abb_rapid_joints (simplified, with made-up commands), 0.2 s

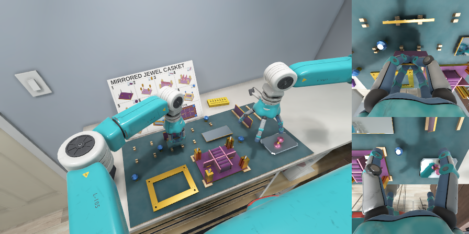R joints 88 67 -71 119 -80 88 27, 400 -222 132, 0 0 -100, -72 -70 0, 126, tips 0 -73 123, 73 0 123, 0 72 123, -73 0 123. L joints 91 35 -76 82 -87 87 16, 511 92 82, 0 0 -100, 66 -75 0, 3, tips 0 8 122, 8 0 123, 0 -8 122, -8 0 122. Torso joints 363. Base. Camera 93 191 611, 71 -19 -68, -33 -94 -9
T_ROB_R: MoveAbsJ [88.0,66.8,-71.3,119.4,-80.0,88.1,27.4], v10, fine, tool0;
T_ROB_R: g_MoveTo 126.1;
T_ROB_R: Set_thumb [0.0,-72.8,123.1];
T_ROB_R: Set_index [73.2,0.0,123.1];
T_ROB_R: Set_middle [0.0,72.4,123.2];
T_ROB_R: Set_ring [-72.9,0.0,123.2];
T_ROB_L: MoveAbsJ [90.8,35.1,-76.4,81.7,-86.7,86.8,16.2], v10, fine, tool0;
T_ROB_L: g_MoveTo 2.6;
T_ROB_L: Set_thumb [0.0,7.8,121.8];
T_ROB_L: Set_index [8.0,0.0,122.6];
T_ROB_L: Set_middle [0.0,-8.3,122.4];
T_ROB_L: Set_ring [-8.1,0.0,122.3];
Set_torso [362.6];
Set_base [0.0,0.0,0.0];

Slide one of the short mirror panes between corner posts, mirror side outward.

T_ROB_R: MoveAbsJ [88.6,65.8,-71.2,118.4,-79.8,88.5,27.5], v30, fine, tool0;
T_ROB_R: Set_thumb [0.0,-72.7,123.1];
T_ROB_R: Set_index [72.8,0.0,123.2];
T_ROB_R: Set_middle [0.0,72.3,123.5];
T_ROB_R: Set_ring [-72.6,0.0,122.9];
T_ROB_L: MoveAbsJ [93.9,36.2,-74.1,83.5,-83.9,90.5,3.8], v300, fine, tool0;
T_ROB_L: g_MoveTo 0.0;
T_ROB_L: Set_thumb [0.0,-10.9,109.0];
T_ROB_L: Set_index [-20.3,0.0,99.2];
T_ROB_L: Set_middle [0.0,19.9,100.1];
T_ROB_L: Set_ring [19.7,0.0,100.5];
Set_base [0.2,0.0,0.0];
